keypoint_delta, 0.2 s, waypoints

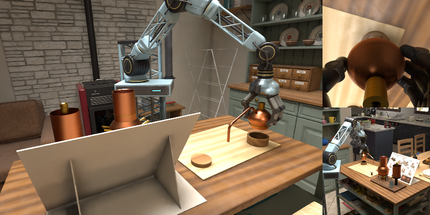R 432 303 832, 1 100 0, 67 -1 -74, 93, tips 0 -60 176, 30 48 178, 0 56 178, -30 48 178. Camera 436, -1 28 96, 100 3 0

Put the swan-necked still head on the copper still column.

R497497498509499490489500512t500521499i500490499m500484499r500489499
